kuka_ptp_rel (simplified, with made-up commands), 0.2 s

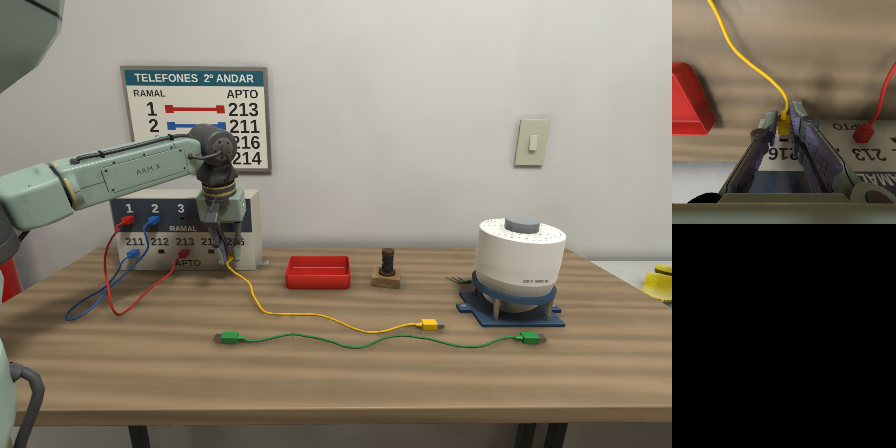R joints -51 103 80 84 -92 -91 -43, 839 82 66, 24 4 -97, -16 99 0, 16. Torso joints 585. Base. Camera 134 -243 362, 95 12 -29, 13 -99 1

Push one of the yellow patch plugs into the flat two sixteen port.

PTP_REL {A1 0.54, A2 -0.21, A3 0.07, A4 -1.25, A5 0.24, A6 0.13, A7 0.74}
GRIP(0.0)
